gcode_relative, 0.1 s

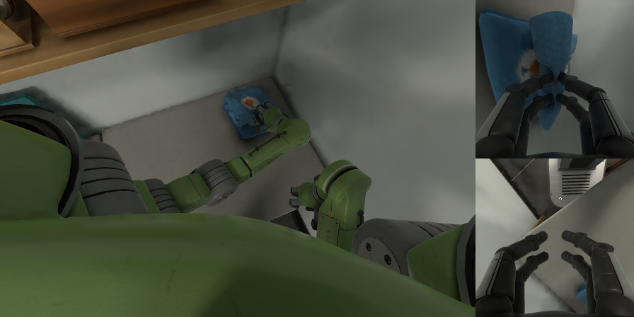R 215 -181 965, -1 0 -100, 0 100 0, 19, tips 18 -18 146, 18 18 147, -18 18 146, -18 -18 146. L 565 10 903, 62 51 -59, 46 38 81, 0, tips 19 9 147, 18 -7 146, -18 -7 146, -18 9 146. Base. Camera 85 10 1599, 34 7 -94, 20 -98 0

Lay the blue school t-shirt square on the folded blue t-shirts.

T1 G91 G1 X0.0 Y0.0 Z0.0 A0.0 B0.0 C0.0 S19.3
T2 G91 G1 X-2.7 Y-2.2 Z-5.3 A-0.1 B0.0 C0.0 S0.0
